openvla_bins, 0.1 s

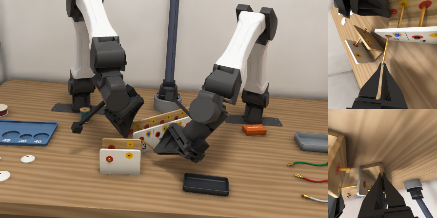R -113 71 977, 37 64 67, -62 -37 70, 6. L -14 106 894, -68 70 22, 60 37 71, 8. Camera 509, 6 -91 -41

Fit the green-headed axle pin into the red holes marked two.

128 128 128 128 128 128 0 129 128 127 128 128 128 0
